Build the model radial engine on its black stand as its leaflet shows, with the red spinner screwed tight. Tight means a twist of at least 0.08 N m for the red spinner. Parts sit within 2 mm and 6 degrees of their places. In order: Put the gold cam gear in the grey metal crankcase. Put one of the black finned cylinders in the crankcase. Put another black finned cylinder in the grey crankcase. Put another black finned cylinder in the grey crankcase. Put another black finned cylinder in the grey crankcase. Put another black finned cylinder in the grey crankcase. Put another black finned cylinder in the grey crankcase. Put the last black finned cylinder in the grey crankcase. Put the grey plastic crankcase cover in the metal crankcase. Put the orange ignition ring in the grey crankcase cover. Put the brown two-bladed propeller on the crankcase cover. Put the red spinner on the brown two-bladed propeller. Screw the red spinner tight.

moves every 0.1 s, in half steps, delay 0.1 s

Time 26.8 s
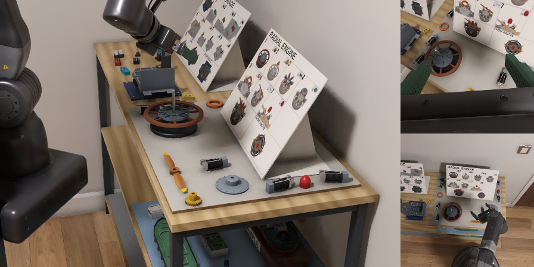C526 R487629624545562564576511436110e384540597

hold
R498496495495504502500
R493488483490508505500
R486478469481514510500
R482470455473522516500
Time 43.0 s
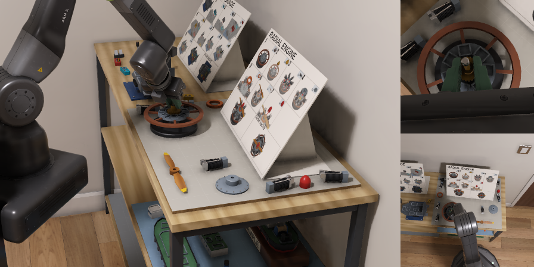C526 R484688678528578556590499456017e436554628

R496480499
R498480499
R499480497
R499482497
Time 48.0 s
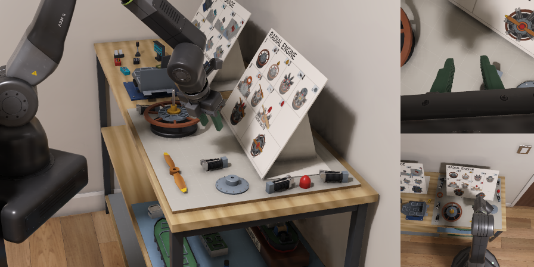C526 R513684632530588537577500437038e444554610

R580516414488522510500
R580516414488524510500
R579518416487524512500
R580518418489524513500
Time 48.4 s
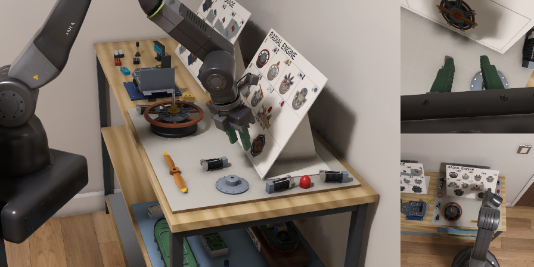C526 R531688612527593524565500424038e455561605

R576518423489524513500
R564518434490520511500
R548516449493516508500
R529514468496510505500
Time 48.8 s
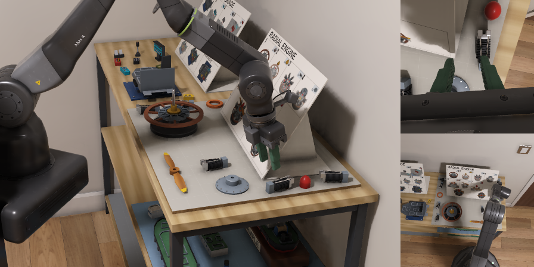C526 R547692595520597513552500414038e468571601

R514512486
R504506495498502499500
hold
hold
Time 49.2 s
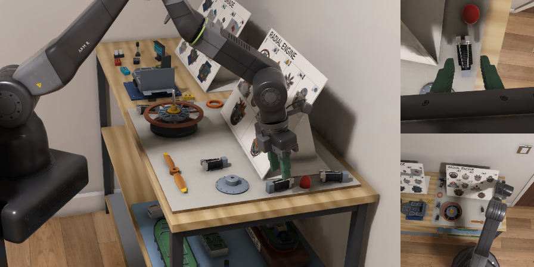C526 R552694590519598510547500412038e472575599

hold
R501512504502500501500
R502524507
R502532507
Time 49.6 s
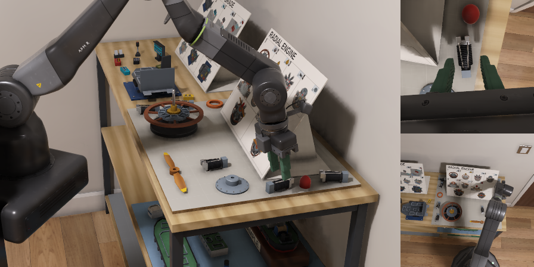C526 R552695591518598510547500412038e473576599

R502532507
R500528506
R499520502
R498510499
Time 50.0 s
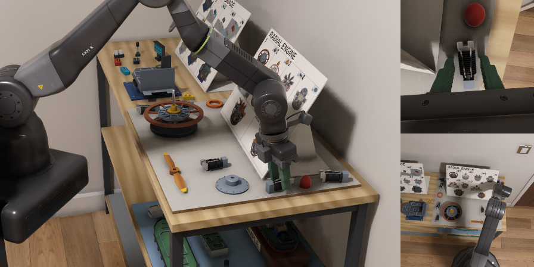C526 R552703592518598510547500412038e476580600

hold
hold
R497498501500500500479
hold
hold
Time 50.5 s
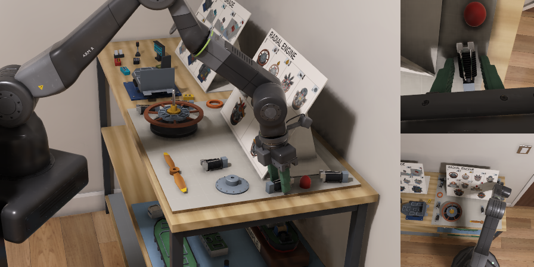C526 R552704592518598510547500412038e477581600

hold
hold
hold
R498480499
R498456499
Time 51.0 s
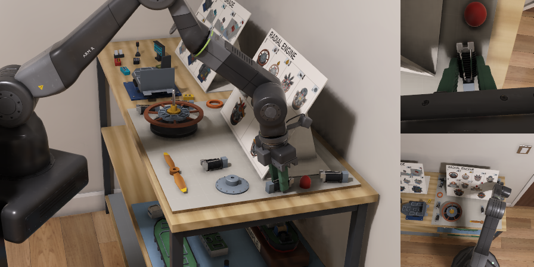C526 R552704592518598510547500412025e477581600

R497430503
R492410510500498500500
R486398521500494500500
R477398534500492500500
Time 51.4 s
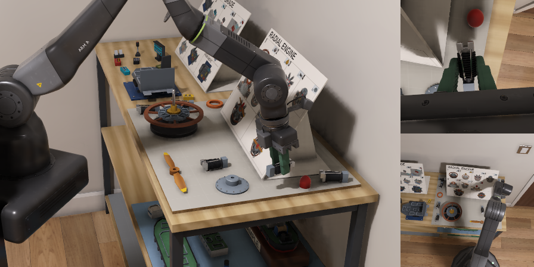C526 R552690593518598510548500412025e470573600

R467422552500490500500
R457452565500486500500
R448482581500482500500
R439502593501480503500
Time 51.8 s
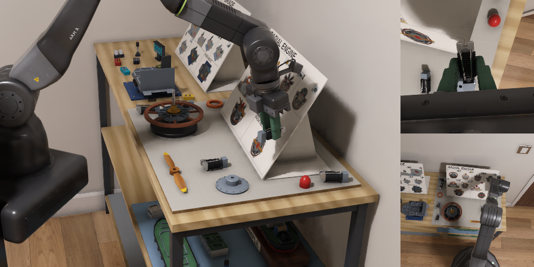C526 R544673606518598512556500417025e456561607

R434512600501480503500
R436514600500480500500
R434514600500480500500
R434512600502480501500
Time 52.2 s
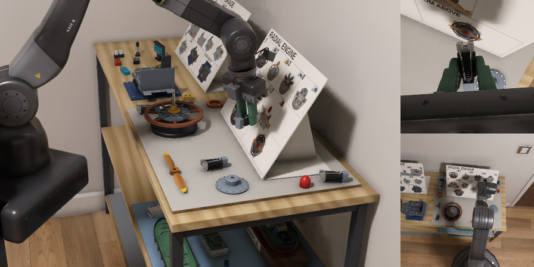C526 R532675625515598514567500426025e451559614

R434512600502480501500
R434512600502478501500
R434512600502478501500
R434512600502480501500
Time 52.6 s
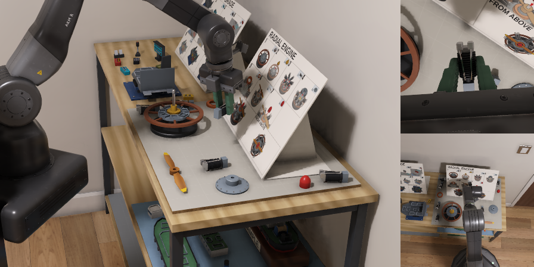C526 R516679651512598517579501439025e443557626

R434512600501480498500
R433512599500478500500
R435512598502480501500
R437514594502480501500
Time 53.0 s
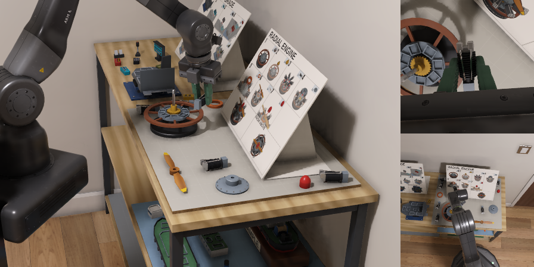C526 R501682673510598518588500452025e437557636

R442516583502482501500
R454518569502486501500
R472518543502490501500
R484518520
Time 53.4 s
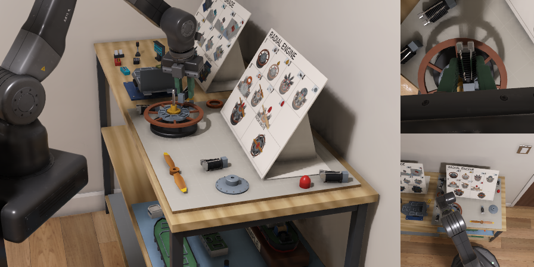C526 R491685689507598520593501463025e434559643

hold
R498502499
hold
R498498499
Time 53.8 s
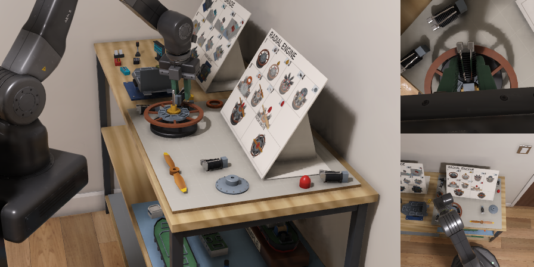C526 R489688692507598520593501464025e434561646

R498498499
R497504501
R499512502501498498500
R499514502
R498512499
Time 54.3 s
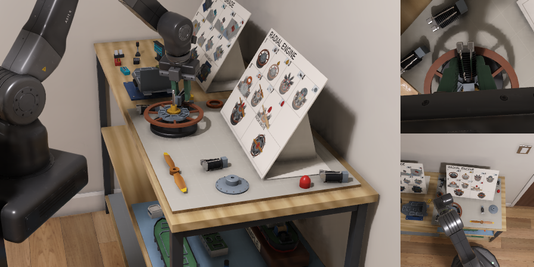C526 R489690692507598521594501465025e435562647

hold
R498502499500500500500
hold
hold
R498498499
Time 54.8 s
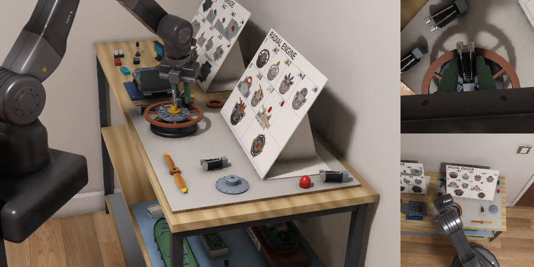C526 R489691692507598520594501465025e435562648

hold
hold
hold
R498498499500500500513
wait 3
R499492497
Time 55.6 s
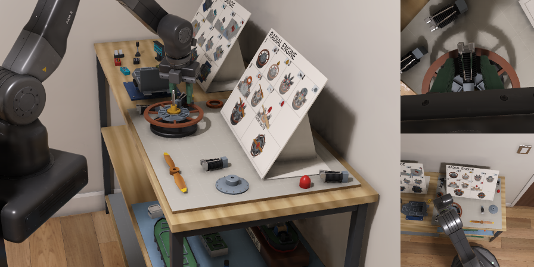C526 R489691692507598520594501465038e435562648

R498474493
R497448486500502500500
R497422473500504500500
R500414458497508501500
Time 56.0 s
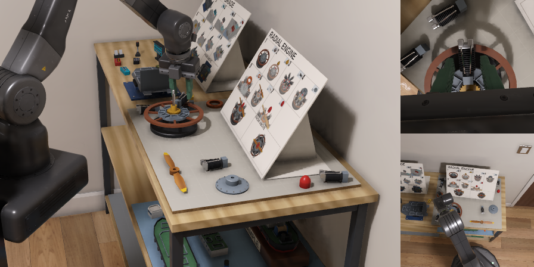C526 R489683690507598520593501464038e431557641

R507432439495514502500
R517462423492522504500
R526496405492530504500
R530520392492534504500
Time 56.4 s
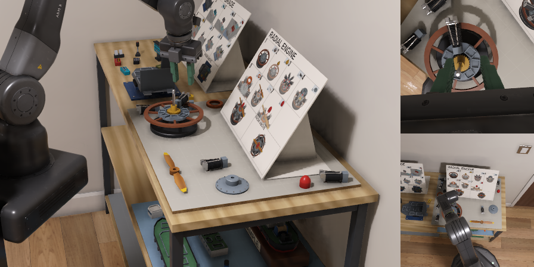C526 R491671678507598516589501455038e427552633

R533530384496536501500
R536534383501538498500
R536538383504540495500
R537542384505538491500
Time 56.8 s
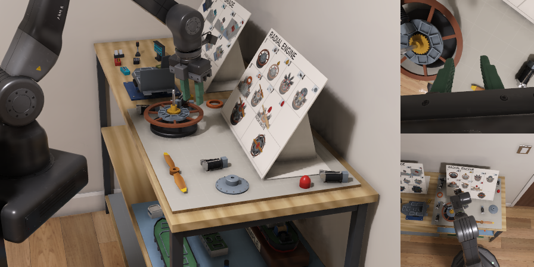C526 R500678650511599512571501429038e435552623

R539544386508538484500
R537544392511536481500
R533542403509532482500
R526538422506526483500
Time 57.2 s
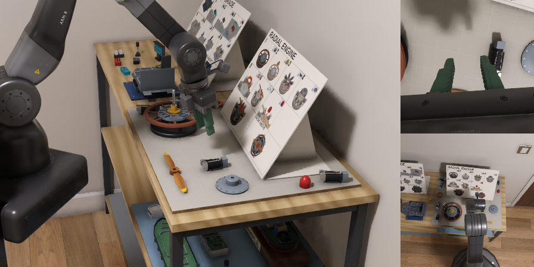C526 R507687629523596514551501414038e441554617

R515530452505516487500
R507520475503508492500
R503510491
hold
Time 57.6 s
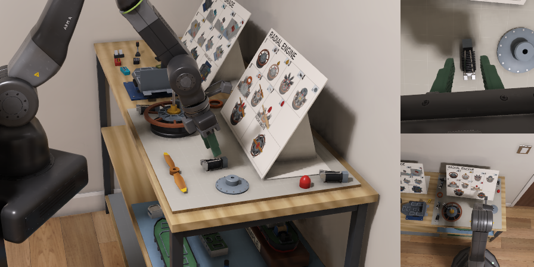C526 R512694617533593514539500408038e448557613

hold
hold
hold
R501512503
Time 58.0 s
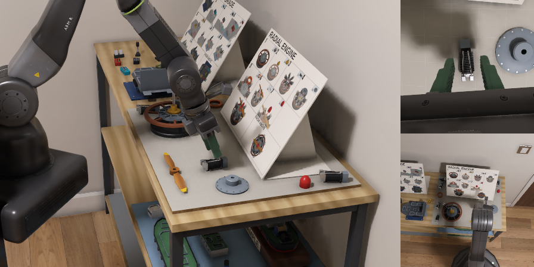C526 R512694616533593514538500408038e449557613

R504526506498502499500
R506534506
R504534506500502500500
R501528503
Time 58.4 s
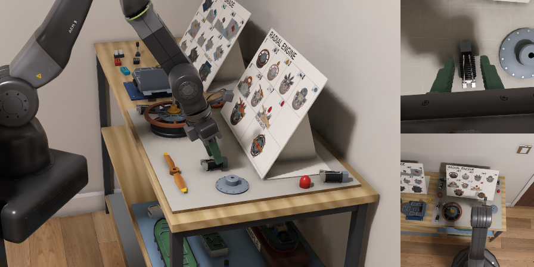C526 R513701618533593513537500407038e455562616

R500520500
R498510499
hold
hold
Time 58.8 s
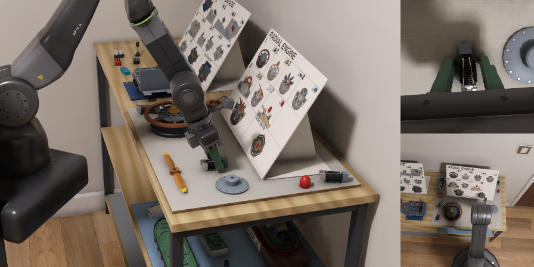C526 R513704618533593513537500407038e457564616

R498498499500500500479
hold
hold
hold
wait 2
